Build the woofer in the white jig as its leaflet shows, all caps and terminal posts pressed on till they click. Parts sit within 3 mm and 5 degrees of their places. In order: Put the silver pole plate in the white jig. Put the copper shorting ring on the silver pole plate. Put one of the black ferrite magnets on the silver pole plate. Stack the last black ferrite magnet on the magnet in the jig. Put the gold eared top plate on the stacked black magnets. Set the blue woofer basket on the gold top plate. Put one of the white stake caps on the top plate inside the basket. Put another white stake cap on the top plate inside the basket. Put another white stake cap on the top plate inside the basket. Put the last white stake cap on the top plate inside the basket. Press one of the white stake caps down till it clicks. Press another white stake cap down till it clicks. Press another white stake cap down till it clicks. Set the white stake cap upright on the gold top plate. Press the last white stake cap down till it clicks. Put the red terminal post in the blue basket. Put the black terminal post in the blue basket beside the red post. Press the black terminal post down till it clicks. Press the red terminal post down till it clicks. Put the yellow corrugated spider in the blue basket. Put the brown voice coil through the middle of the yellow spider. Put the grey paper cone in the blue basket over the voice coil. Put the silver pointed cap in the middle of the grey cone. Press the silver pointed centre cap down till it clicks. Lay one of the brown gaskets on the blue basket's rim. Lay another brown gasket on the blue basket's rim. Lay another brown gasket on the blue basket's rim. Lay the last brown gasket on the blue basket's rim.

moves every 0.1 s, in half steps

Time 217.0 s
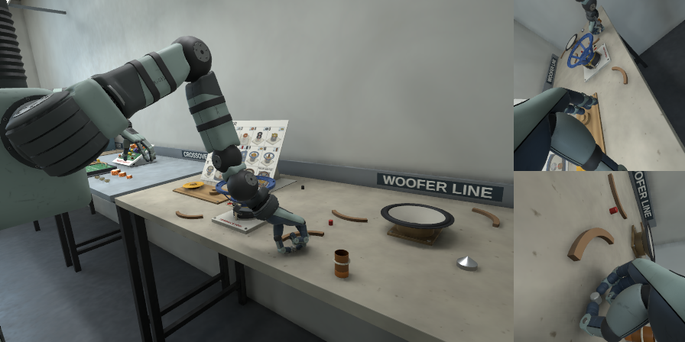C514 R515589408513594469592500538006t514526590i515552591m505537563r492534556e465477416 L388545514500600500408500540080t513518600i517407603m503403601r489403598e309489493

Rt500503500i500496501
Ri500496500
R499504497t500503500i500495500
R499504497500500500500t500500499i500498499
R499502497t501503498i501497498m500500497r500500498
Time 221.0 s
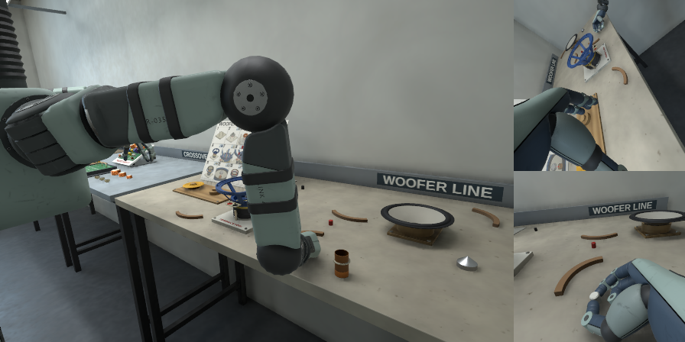C514 R514586410469558575592499538002t515528590i515548591m506537556r491535550e499499346 L388545513500600500408500540080t513518600i517407603m503403601r489403598e309489493

hold
R499506497t500504499i500497499
R498508499
R499500497500500500500t501505498i501496498m500501499
Rr500501499
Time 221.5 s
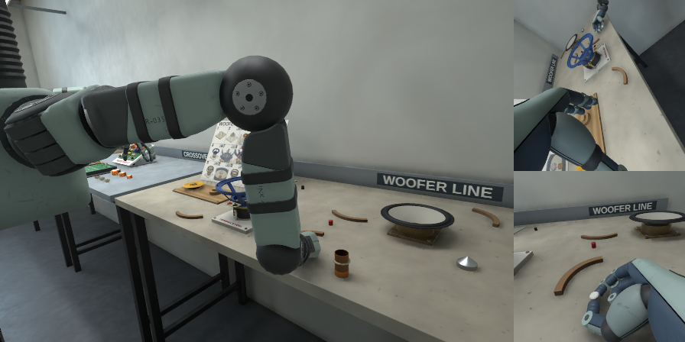C514 R514586410470559575592499538001t515528590i515548592m506537556r492535550e499499346 L388545513500600500408500540080t513518600i517407603m503403601r489403598e309489493

R498500499m500501498
hold
hold
hold
R498500499499500502500t500503499i500496499
Rt500501499i500498499
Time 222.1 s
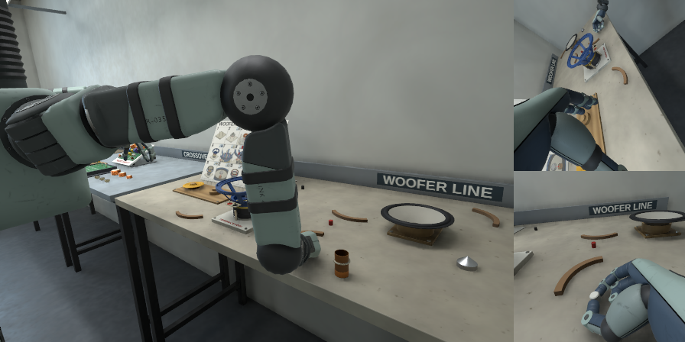C514 R514586410469559575592500538002t515528590i515548592m506538554r491536549e499498346 L388545513500600500408500540080t513518600i517407603m503403601r489403598e309489493

R496498498t500499500i501500500
Ri500501500
hold
Rt500499500i499501500
Rt500497500i500503500
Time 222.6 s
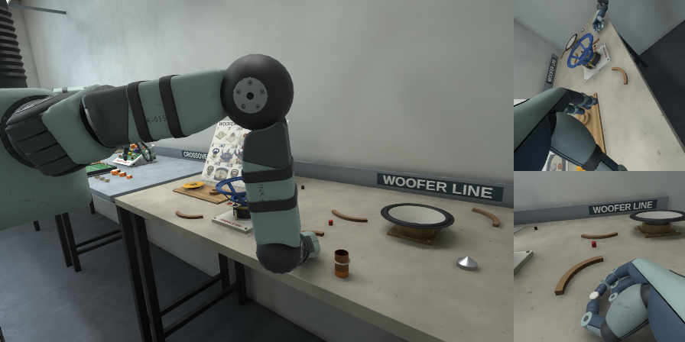C514 R513586410469559575592500538004t515527590i515550592m506538554r491536549e499498346 L388545513500600500408500540080t513518600i517407603m503403601r489403598e309489493

Rt500493500i500508499m500500502r500500501
Rt499493501i499509499m500499504r500499504
Rt500496500i499506500m500500505
Rm500500505r500500505
Rm500500504r500499504
